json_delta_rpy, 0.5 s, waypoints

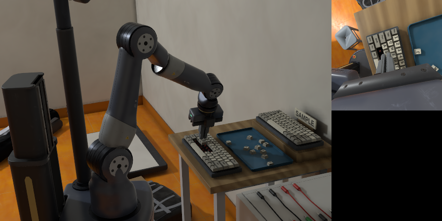R 354 305 55, -12 32 -94, 94 33 -1, 3. Camera 300 -1347 816, -4 93 -37, 100 2 -6

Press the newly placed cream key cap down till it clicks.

{"arm": {"position": {"x": -1.4, "y": -0.1, "z": -10.1}, "rotation": {"roll": 0.0, "pitch": 0.0, "yaw": 3.0}, "grip": 0.06}}
